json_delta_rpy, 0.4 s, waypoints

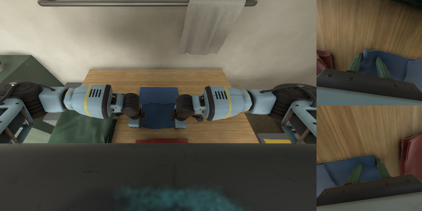R 392 -104 795, 7 0 -100, -100 3 -7, 42. L 399 111 794, 6 1 -100, 100 -4 6, 42. Base. Head 0 57. Camera 156 0 1353, 54 0 -84, 0 -100 0

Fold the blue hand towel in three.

{"right": {"position": {"x": 0.0, "y": 0.0, "z": -3.5}, "rotation": {"roll": 0.0, "pitch": 0.1, "yaw": 0.0}}, "left": {"position": {"x": 0.5, "y": 0.0, "z": -3.2}, "rotation": {"roll": 0.0, "pitch": 0.4, "yaw": 0.0}, "grip": 0.39}, "base": {"forward": -0.2, "left": 0.0, "turn_left": 0.0}}
